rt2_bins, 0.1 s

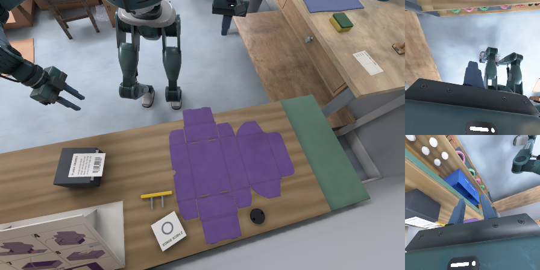R 540 -128 864, 2 43 -90, -100 4 0, 35. L 270 380 989, 0 0 -100, 0 -100 0, 0. Base. Camera 888 284 1463, -39 6 -92, -3 100 8

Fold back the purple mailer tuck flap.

0 128 128 128 128 128 128 174 129 129 128 128 128 128 255 128 128 128
